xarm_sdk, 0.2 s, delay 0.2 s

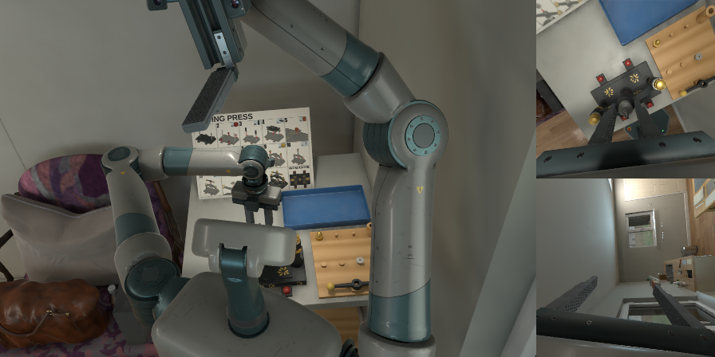R -2 -6 1904, -93 -35 9, 0 -25 -97, 128. L 505 277 1038, -1 0 -100, 20 -98 0, 40. Base. Camera -316 -307 2119, 63 41 -66, 49 -87 -7
right.set_servo_cartesian([-1.5, -6.0, 1903.6, -84.9, 13.4, 112.0])
right.set_gripper_position(850)
left.set_servo_cartesian([505.1, 277.2, 1038.2, -179.7, 0.3, 11.8])
left.set_gripper_position(267)
base.move(0.0, 0.0, 0.0)

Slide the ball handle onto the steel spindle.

right.set_servo_cartesian([-2.2, -6.0, 1903.6, -85.0, 13.4, 112.0])
left.set_servo_cartesian([524.3, 248.5, 1098.3, -179.8, 0.3, 30.7])
base.move(0.2, -0.1, 0.0)
